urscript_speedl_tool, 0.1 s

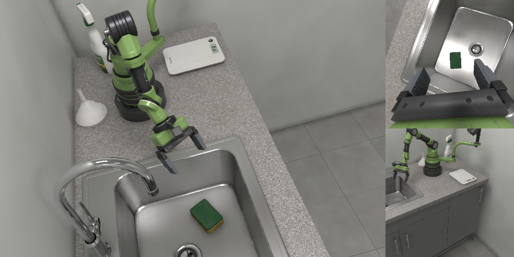R -142 812 625, 42 79 -45, -73 0 -68, 94. Camera 1828, -11 74 66, 99 15 0

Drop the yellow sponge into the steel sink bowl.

halt
